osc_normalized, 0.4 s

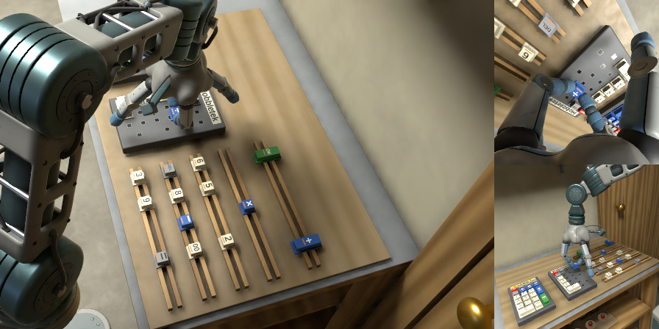R 426 329 82, -5 16 -99, -23 96 17, 14, tips 0 -16 157, 107 0 151, 0 17 157, -108 0 151. Camera 406 -337 865, 14 56 -82, 99 -10 10

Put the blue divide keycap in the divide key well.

[0.047, 0.243, -0.074, 0.039, 0.010, 0.002, 1.00, 0.000, 0.000, 0.000, 0.000, 0.000, 0.000, 0.000, 0.000, 0.000, 0.000, 0.000, 0.000]
